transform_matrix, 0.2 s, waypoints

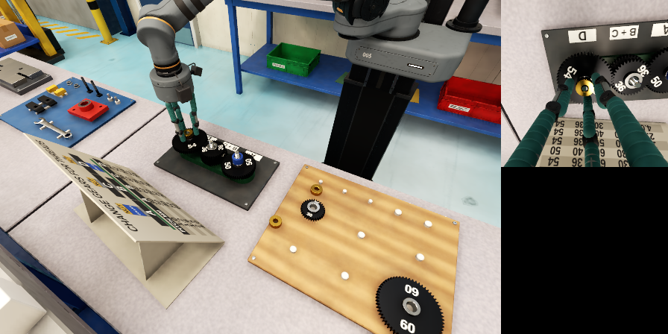R 585 -386 926, 1 -1 -100, -69 73 -1, 37. Base. Camera 947 140 1436, -52 -41 -75, -58 81 -5
matrix: -0.728 -0.685 0.006 0.585 -0.685 0.728 -0.008 -0.386 0.001 -0.010 -1.000 0.926; gripper: 0.037
base: 0.000 0.000 0.000

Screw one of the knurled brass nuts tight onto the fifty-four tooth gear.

matrix: -0.774 -0.633 0.005 0.585 -0.633 0.774 -0.008 -0.386 0.001 -0.009 -1.000 0.926; gripper: 0.024
